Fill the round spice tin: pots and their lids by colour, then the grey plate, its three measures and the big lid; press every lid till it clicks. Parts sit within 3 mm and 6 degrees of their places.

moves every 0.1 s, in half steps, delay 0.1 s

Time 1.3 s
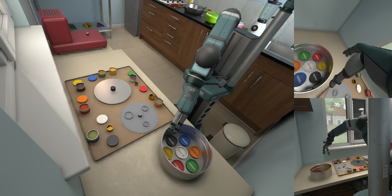C545 R546606327500600500449500414096t515488623i521606624m504606625e603543429

hold
Rm500498500
Ri498500500m500481499
Ri496500500m500456485
Ri495500500m501444462
Rm502457456
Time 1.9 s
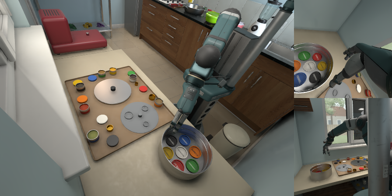C545 R546606327500600500449500414087t515488623i519605624m504574618e603543429

Ri498500500m502481467
Rm501495486
Rm501498493
Rm500500495
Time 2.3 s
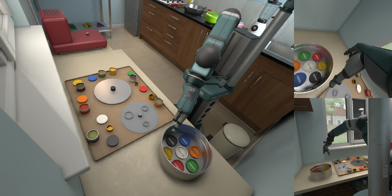C545 R546606327500600500449500414071t515488623i516605624m506544579e603543429

B505500504
B518500513
B535501525
R497504497 B548501534
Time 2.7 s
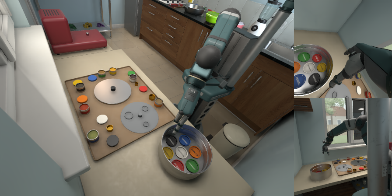C545 R545605324499600500450500413072t515488623i516605624m506544574e601543427

B553502537
R502500499 B550502535
B540501528
B523500515
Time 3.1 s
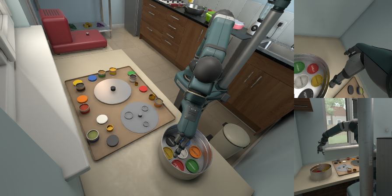C545 R542606305500600500460500408072t515488623i516605624m506544574e588543414

R500496504
R501496504
hold
hold
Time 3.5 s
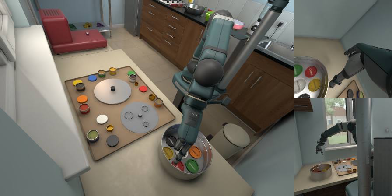C545 R542606302500600500461500408072t515488623i516605624m506544574e584543411

hold
hold
hold
hold
R473506525500506500500t500511501i499489501
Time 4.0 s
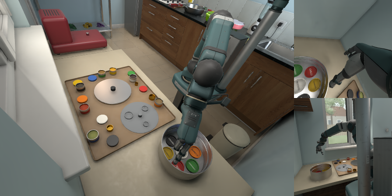C545 R541606302500600500461500408072t515488623i516605624m506544574e584543411

R444512551500514500500
R423516569500518500500t500514501i500487501
R418518573500520500500t500512500i500489500
R415522576500522500500t500509501i500490501m500500499
